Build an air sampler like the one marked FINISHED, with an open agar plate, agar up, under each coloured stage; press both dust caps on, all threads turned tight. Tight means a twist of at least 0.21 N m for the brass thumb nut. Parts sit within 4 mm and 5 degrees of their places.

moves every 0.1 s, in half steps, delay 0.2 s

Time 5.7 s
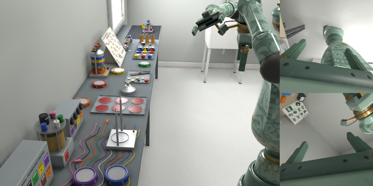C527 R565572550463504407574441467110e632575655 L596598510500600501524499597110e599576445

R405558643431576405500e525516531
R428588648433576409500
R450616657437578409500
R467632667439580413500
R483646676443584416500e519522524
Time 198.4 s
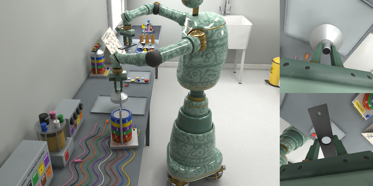C527 R475660766500600500425500566039e529598814 L462694653500600500599500512023e517626608

L508412424500484500500
L508414424500482500500
L508414422500482500500
L508414422500482500500
L508416419498482499500
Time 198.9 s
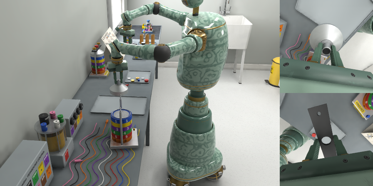C527 R475660766500600500425500566039e529598814 L465671634499600500596500528023e526615596

L509420417498482499500
L509430410500482500500
L511440401500480500500
L512458395500482500500
L512472392499482502500
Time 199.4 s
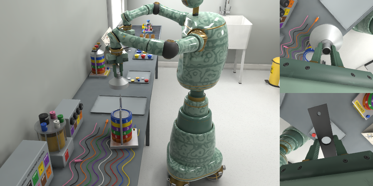C527 R475660766500600500425500566039e529598814 L467651611500600500590500543023e535608590

L512484389499482502500
L513492388500482500500
L514496393498484499500
L513498405497486500500
L508496432497490500500
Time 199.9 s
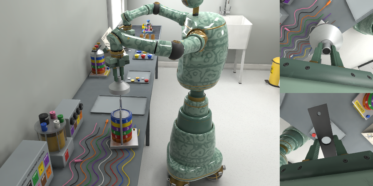C527 R475660766500600500425500566039e529598814 L470646582500600501582499557023e541608585

L506496458499494502500
L503496480
L502498494
hold
hold
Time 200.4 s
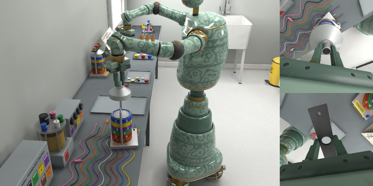C527 R475660766500600500425500566039e529598814 L472646568500600500578500562023e541608585

L503508500
L504522501500498500500
L504538501
L504550501
L504564501501500498500
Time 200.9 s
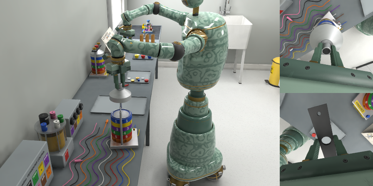C527 R475660766500600500425500566039e529598814 L472650569500600500578500563023e542609585

L502568501e502516497
L502552501e507510498
L502530501
L504514501
L502502501
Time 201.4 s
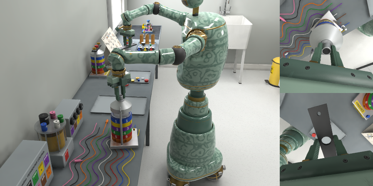C527 R475660766500600500425500566039e529598814 L472666568500600500578500563023e543614584

hold
hold
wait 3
L502496501
hold
hold
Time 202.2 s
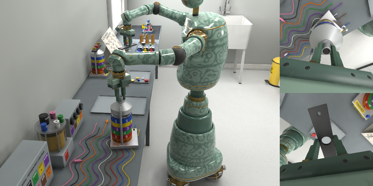C527 R475660766500600500425500566039e529598814 L472667569500600500578500563023e543614583

hold
L500506500
L498514499
L500518500
L500516500
L503514500
L503510500
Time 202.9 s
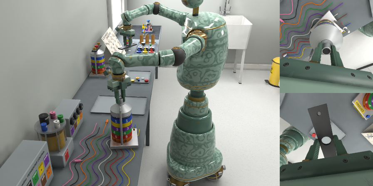C527 R475660766500600500425500566039e529598814 L472670569500600500578500563023e543615584

L500504500
hold
hold
hold
L502498501500500500521
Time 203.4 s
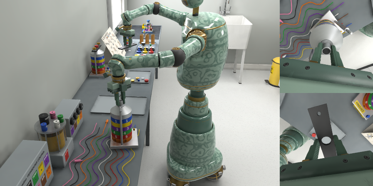C527 R475660766500600500425500566039e529598814 L472672568500600500578500563023e543616584

hold
L500500500
hold
L500498500
R495498489500496500500 L503486500
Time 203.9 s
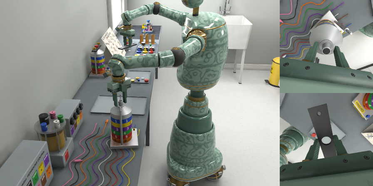C527 R475660766500600500425500566039e529598814 L472672568500600500578500563044e542616584

R488498476500492500500 L502472501
R476498458500486500500 L500454507
R469498448500480503500 L499442522500498500494
R473498453500482503500 L498452550499490502500
R482498470499488502500 L496472576499480502500
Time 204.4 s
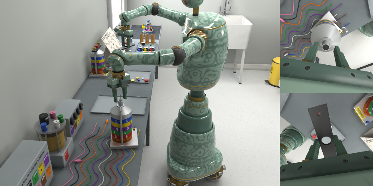C527 R471660760500600500420500560039e526599809 L472665570500600500578500563044e543615584

R492498487 L496488596500476500500
R498500496 L495498608500476500500
R501500498500500500500 L494504610500476500500e480488510
L494506610500476500500e477486515
L495512608500478500500
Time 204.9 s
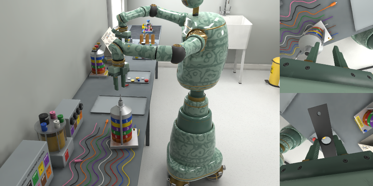C527 R468660754500600500416500554039e522600802 L470660593499600499565501576038e543612584

L497520609500478500500
L496526606500476500500
L495530605502472501500
L494536602502472501500
L497538599500474500500
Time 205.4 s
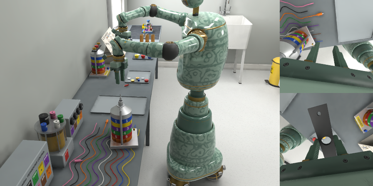C527 R468660754500600500416500554039e522600802 L468665621500600499546501589038e535610589

L497538599500476500500
L495540601502476501500e455498548
L494540600500476503500e450500558
L494538600500476503500
L494538600502476501500
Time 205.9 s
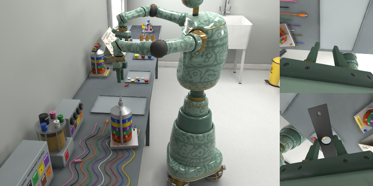C527 R468660754500600500416500554039e522600802 L466676649500600500524500597038e522611601

L494538600502476501500
L495538598499476502500
L494538600499476502500
L494538600500476503500
L492538598500476503500
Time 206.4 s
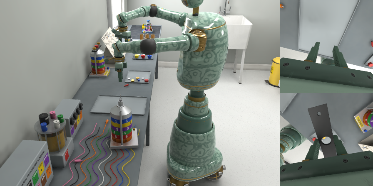C527 R468660754500600500416500554039e522600802 L465686676501600499502501600038e510613619

L494534592500478503500
L495530581500482503500
L496522559500486503500
L497514535502492501500
L497504515502496501500
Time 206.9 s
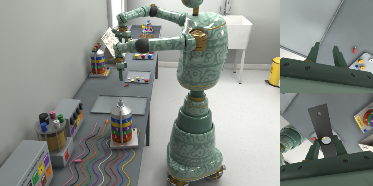C527 R468660754500600500416500554039e522600802 L463696700500600499482501598038e503619642

hold
hold
hold
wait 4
B500499496
B500498486
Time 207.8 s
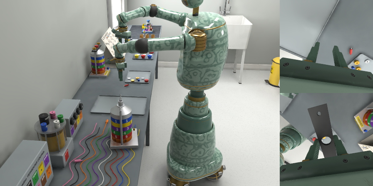C527 R468660754500600500416500554039e522600802 L463697703500600500479500598038e503621647

B501497471
B501495456
B501494444
B501493435
B501492430
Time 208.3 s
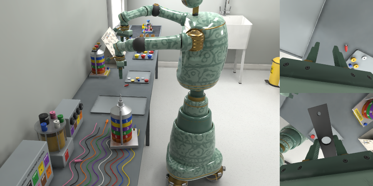C527 R471660765500600500420500560039e529600809 L462697715500600500487500599038e498621656

B501492428
R502498501 B501492429
B501493435
B501494444
B500495457
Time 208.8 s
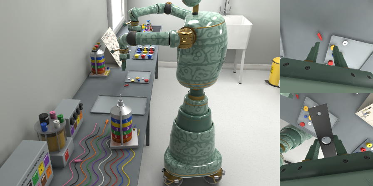C527 R489660801500600500438500578039e557600828 L468697754500600500512500599038e487621688

B500496471
B500498486
hold
hold
hold
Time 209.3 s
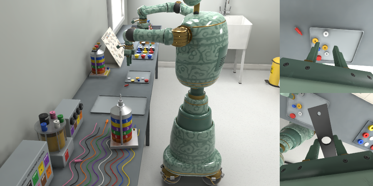C527 R504660818500600500450500586039e574600835 L476697775500600500526500597038e485621706

hold
hold
hold
hold
L501508498
